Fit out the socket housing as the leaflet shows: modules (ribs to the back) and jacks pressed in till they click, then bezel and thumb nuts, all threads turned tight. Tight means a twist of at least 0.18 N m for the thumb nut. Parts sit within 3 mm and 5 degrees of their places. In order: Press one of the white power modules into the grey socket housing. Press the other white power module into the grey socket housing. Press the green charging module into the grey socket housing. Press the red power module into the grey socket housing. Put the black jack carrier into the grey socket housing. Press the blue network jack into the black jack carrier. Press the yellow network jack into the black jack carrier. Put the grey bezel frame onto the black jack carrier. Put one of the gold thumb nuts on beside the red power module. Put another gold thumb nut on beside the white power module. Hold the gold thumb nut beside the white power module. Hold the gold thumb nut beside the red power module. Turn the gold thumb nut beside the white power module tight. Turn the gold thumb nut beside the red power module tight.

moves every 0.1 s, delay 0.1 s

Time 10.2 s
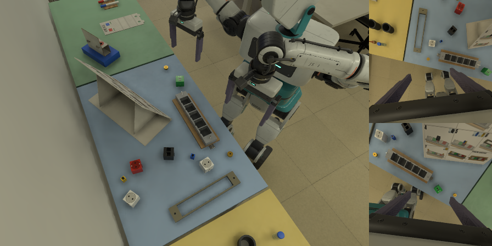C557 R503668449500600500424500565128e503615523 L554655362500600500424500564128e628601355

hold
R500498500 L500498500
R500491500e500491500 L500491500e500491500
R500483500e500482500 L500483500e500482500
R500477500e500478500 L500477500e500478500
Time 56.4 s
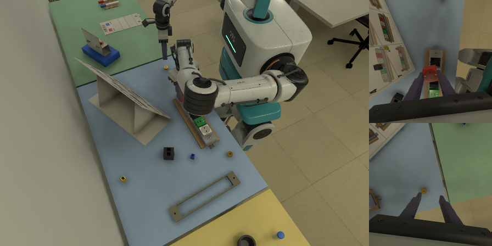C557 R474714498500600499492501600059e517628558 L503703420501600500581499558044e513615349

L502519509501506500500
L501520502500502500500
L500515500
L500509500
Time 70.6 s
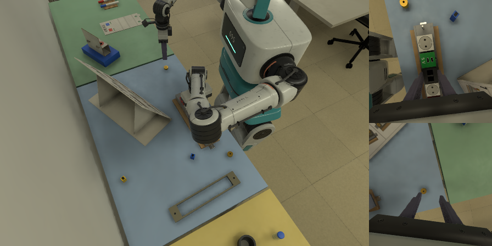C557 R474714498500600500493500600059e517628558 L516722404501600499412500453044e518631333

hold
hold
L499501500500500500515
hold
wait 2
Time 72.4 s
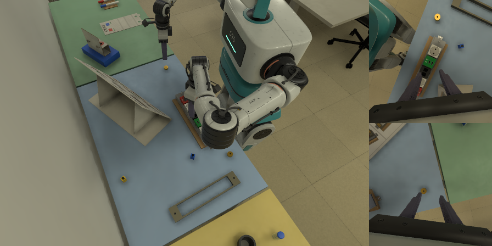C557 R474714498500600500493500600059e517628558 L515703396500600500458500409059e527620323

L499497485500467500500e512498488
L499498485500467500500e512499489
L499499485500468500500e512498490
L499501485500468500500e512500490
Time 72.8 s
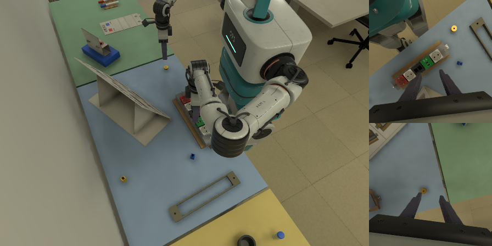C557 R474714498500600500493500600059e517628558 L515701389500600500507500400059e532619317

L498502486500468500500
L498502486500468500500
L499502486499468500500
L499503487499468500500
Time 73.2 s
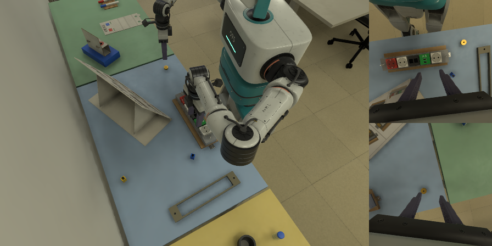C557 R474714498500600500493500600059e517628558 L514702382500600501553501416059e538619312

L499503487500467500500
L498503487500467500500e511500492
L499504488500468500500e510499493
L498504488500468500500
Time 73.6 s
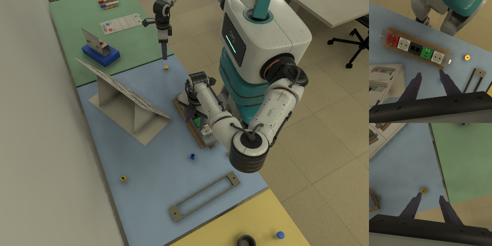C557 R474714498500600500493500600059e517628558 L514703377500600501588500452059e543620309

L499505488500468500500
L499507487499467500500
L499508486499467500500
L499509485500468500500
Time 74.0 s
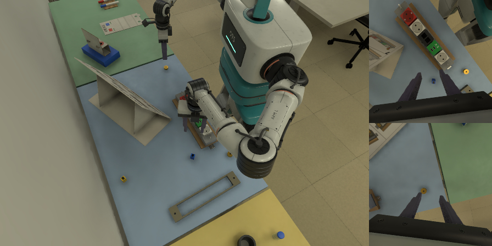C557 R474714498500600500493500600059e517628558 L513706371500600500600500500059e547622306

L499510484500468500500e513504492
L499512483500468500500e511504495
L499513482500468500500e513507494
L499514481500467500500e514508493
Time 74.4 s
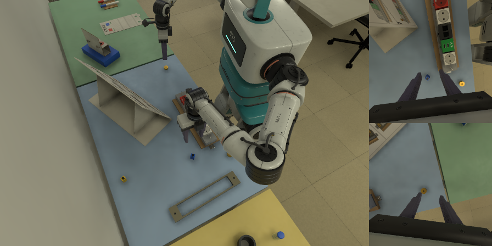C557 R474714498500600500493500600059e517628558 L513710364500600500588500548059e553624303

L500515481500468500500e513507494
L500515482500471500500
L500514484500475500500
L500511489500483500500
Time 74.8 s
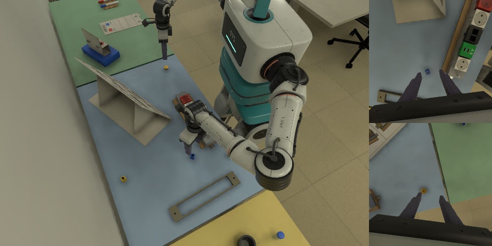C557 R474714498500600500493500600059e517628558 L513717356500600500556500583059e559628300

L500509494499492500500
L500507497499497500500
L500505500
hold
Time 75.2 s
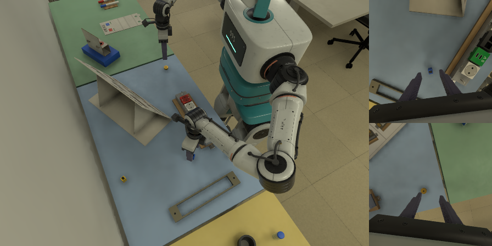C557 R474714498500600500493500600059e517628558 L513721353500600500541500591059e560630299

hold
hold
L500500500500504501481
L500500500500510501500
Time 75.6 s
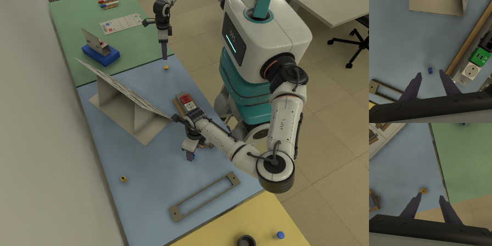C557 R474714498500600500493500600059e517628558 L513722353500600500541500591059e560630300

L500499500500518500500
L500498500500525499500
L500499500500530500500
L500499500500532500500e499495501
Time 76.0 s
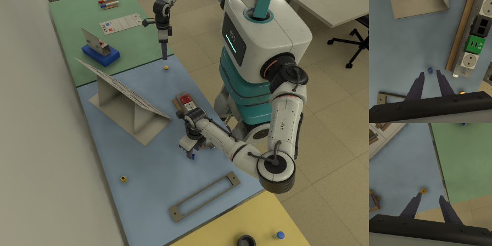C557 R474714498500600500493500600059e517628558 L513721353500600500567500574040e560630299

L500500500500532500500
L499500500500533500500
L500501500500533500500
L500502499500532500500
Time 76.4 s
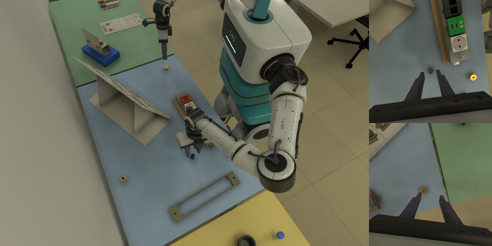C557 R474714498500600500493500600059e517628558 L513721353500600500595500532040e560629300

L500503499500532500500
L500504499500532500500e498496501
L500507500500531500500
L500510500500528500500
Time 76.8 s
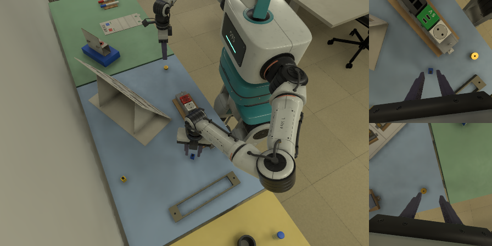C557 R474714498500600500493500600059e517628558 L513723352500600500599500484040e560628300

L500514499500518500500
L499515499500508501500
L500511500500503500500
L500506500
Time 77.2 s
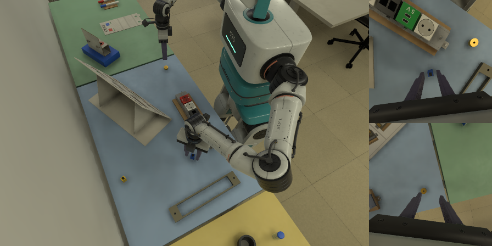C557 R474714498500600500493500600059e517628558 L513729352500600500592500461040e558630300

hold
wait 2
L500500500500500500460
hold
hold
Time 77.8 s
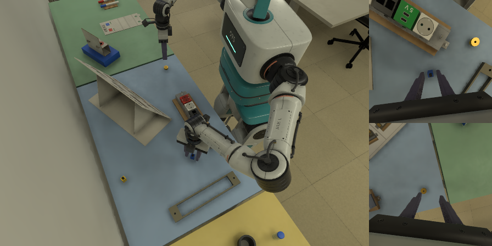C557 R474714498500600500493500600059e517628558 L513730352500600500592500461040e558631300

hold
hold
hold
L500496500
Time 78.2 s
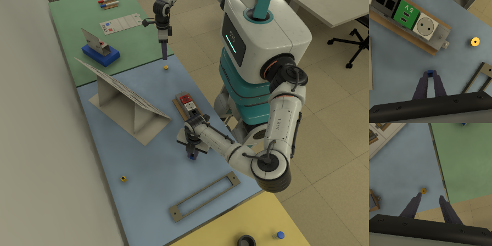C557 R474714498500600500493500600059e517628558 L513730352500600500592500461017e558631300

L500490500
L500480503500496500500
L500468508500490500500
L502461518500484500500
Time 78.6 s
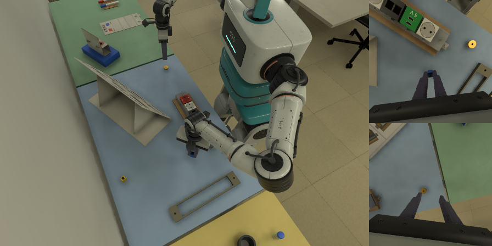C557 R474714498500600500493500600059e517628558 L513723353500600500594501465017e559629300

L503460529500479500500e486482507
L504465538500476499500e473480514
L505471545500476499500
L506480549500476499500
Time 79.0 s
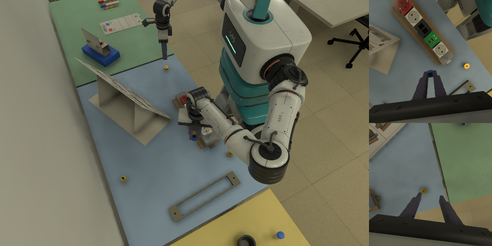C557 R474714498500600500493500600059e517629558 L514706367499600500600501497017e553622303

L506488552501476500500
L506496553501477500500
L506504552501478500500e457497541
L505513544501481500500e464503539
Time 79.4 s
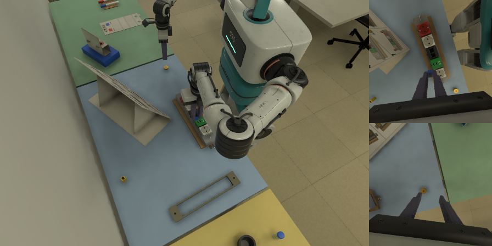C557 R474714498500600500493500600059e517628558 L516702390499600499595501532017e534617316

L503522530501487500500e476510526
L501524516501493500500
L500520505
L500513501
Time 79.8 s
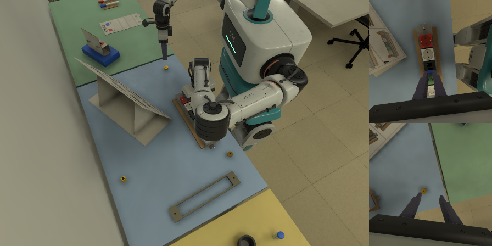C557 R474714498500600500493500600059e517628558 L517711401500600499588500547017e521620330

L499507500
L499503499
hold
hold
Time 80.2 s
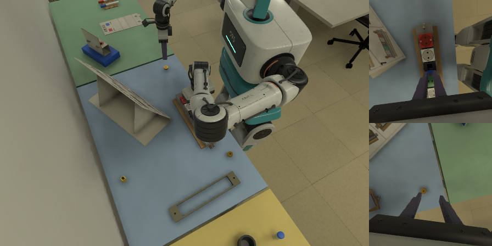C557 R474714498500600500493500600059e517628558 L517714401500600500588501547017e521623330

hold
L500501500
L500502499
L500503499
L500505500
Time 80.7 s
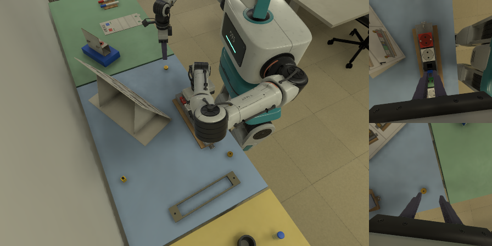C557 R474714498500600500493500600059e517628558 L517714401500600500588501547017e521623330

L500506500
L500505500
L500506499
L500508499
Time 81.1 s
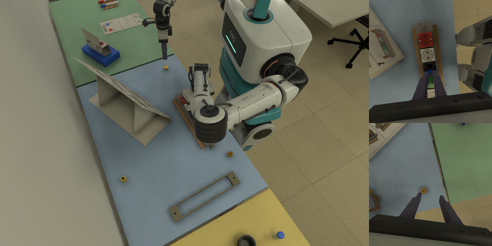C557 R474714498500600500493500600059e517628558 L517716401499600500588501547017e521624330

L500507499
L500507499500500500500
L500508499
L500510499
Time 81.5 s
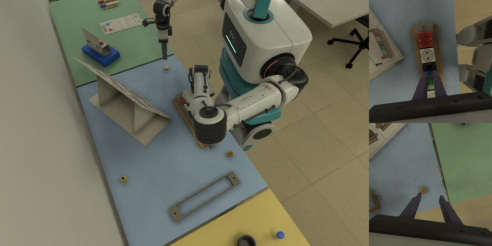C557 R474714498500600500493500600059e517628558 L517718401499600500588501547017e520626330

L500511499
L500509499
L500510499
L499500500500500500500
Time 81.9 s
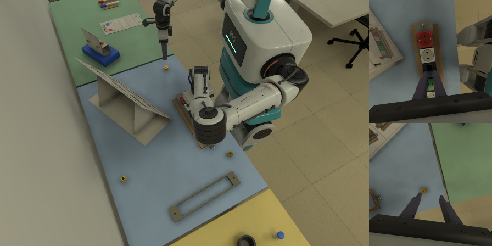C557 R474714498500600500493500600059e517628558 L517719401499600500588501547017e520627330

hold
hold
hold
hold
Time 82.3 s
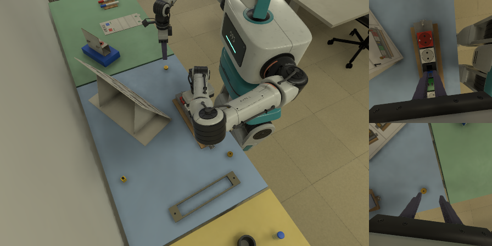C557 R474714498500600500493500600059e517628558 L517719401500600500588500547017e520627330

hold
L499501500500500500523
hold
hold
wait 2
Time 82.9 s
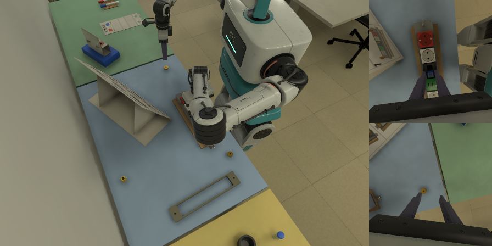C557 R474714498500600500493500600059e517628558 L517719401500600500588500547038e520627330

L501495500
L501488500
L498479497500498500500
L493471493500495500500
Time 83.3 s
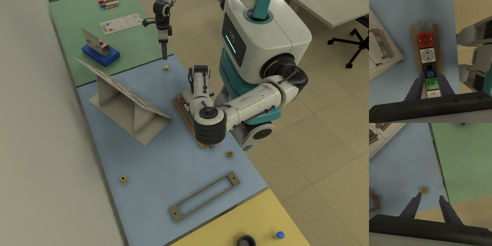C557 R474714498500600500493500600059e517628558 L517717401500600500588500547040e521625330

L485467484501489500500
L475467473501481501500
L468471465501476501500e527484473
L464476462501474501500
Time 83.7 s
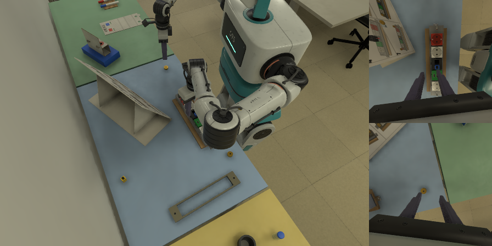C557 R474714498500600500493500600059e517628558 L511703394498600501579501562040e528618322

L462482460501473501500
L461488458501472502500
L460494458501473502500
L459499458501473503500e509502493
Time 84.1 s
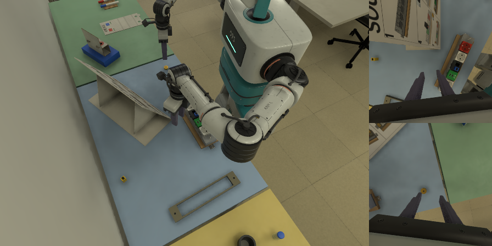C557 R474714498500600500493500600059e517628558 L494695376496600503547500588040e539616313

L458503458500473503500e504502497
L457504458500473503500e499503500
L457508460499473503500
L456512461499473503500
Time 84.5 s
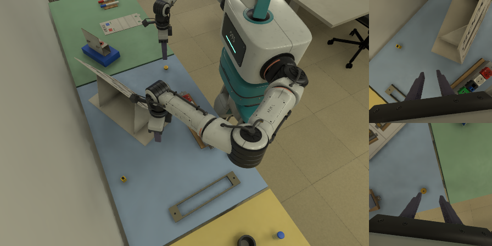C557 R474714498500600500493500600059e517628558 L476695357492600502507499600040e541617311

L456517462499473503500
L458522464499473503500
L460527467498474503500e479513518
L461532470498475503500
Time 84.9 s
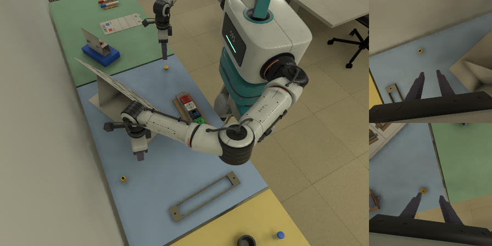C557 R474714498500600500493500600059e517628558 L458702340490599497466499594040e534623315

L465533474498478503500
L470531478498481502500
L478524485499487502500
L488517494499493502500
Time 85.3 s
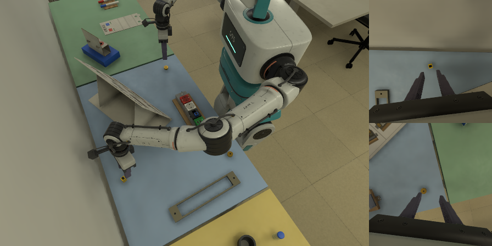C557 R474714498500600500493500600059e517628558 L443716327490599491436500577040e523632326

L495510498
L498506500
L499503500
L499502501
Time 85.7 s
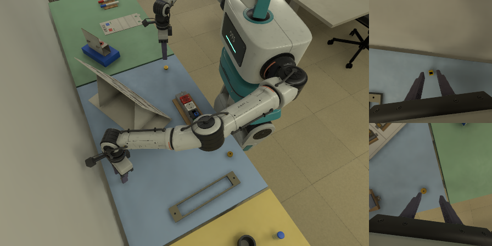C557 R474714498500600500493500600059e517628558 L440721325489599490431500572040e521636330

hold
hold
L501500501500499500500
L505502505501496499500
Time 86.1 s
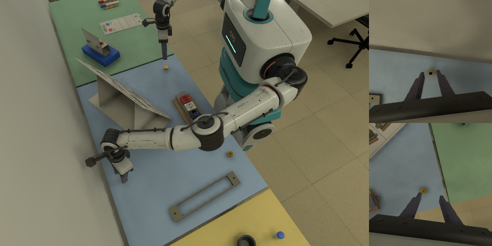C557 R474714498500600500493500600059e517628558 L440721325489599490431500573040e520636330

L511504510502492498500
L521507518503485497500
L529507524505479496500e507494488
L534504525507476495500e511491485
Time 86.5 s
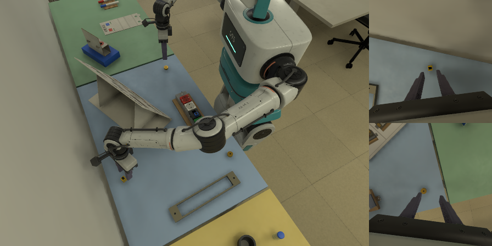C557 R474714498500600500493500600059e517628558 L445723330493599491422500563040e522636328

L537499522509475495500
L535493516510475495500
L529484509511475496500
L521477501511475497500
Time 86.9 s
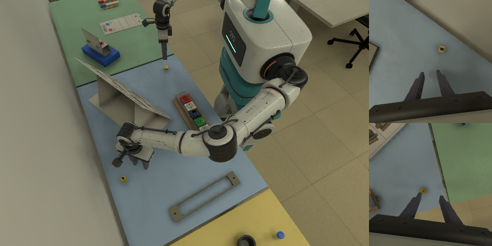C557 R474714498500600500493500600059e517628558 L460723339500600502405500530040e529632319

L512473494510474498500
L499473488509473499500
L487477485508472500500e509494494
L474487483507471501500e499497502
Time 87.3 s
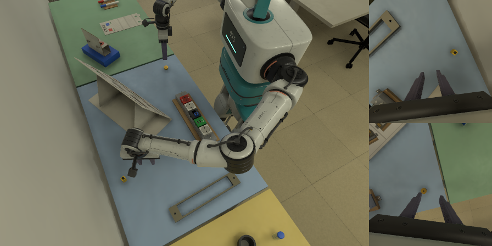C557 R474714498500600500493500600059e517628558 L465712337498599517400500490040e538629311

L464496482506471502500e489504509
L458511483505471502500e480511517
L455523483504473503500
L465535487502480502500
